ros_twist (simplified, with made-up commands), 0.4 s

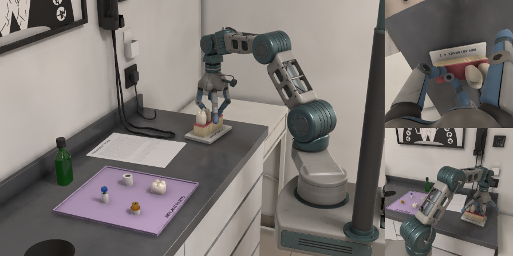R 513 -407 80, 0 0 -100, 93 37 0, 20, tips 0 -19 157, 121 0 140, 0 20 157, -121 0 141. Camera -52 1443 837, 30 -87 -39, -95 -33 -1

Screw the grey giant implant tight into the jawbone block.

twist: {linear: {x: -0.001, y: -0.001, z: 0.000}, angular: {x: 0.00, y: 0.00, z: -2.18}}
gripper: {position: 0.005}
thumb: {thumb_x: 0.000, thumb_y: 0.000, thumb_z: 0.000}
index: {index_x: -0.007, index_y: 0.000, index_z: 0.005}
middle: {middle_x: 0.000, middle_y: 0.000, middle_z: 0.000}
ring: {ring_x: 0.008, ring_y: 0.000, ring_z: 0.007}
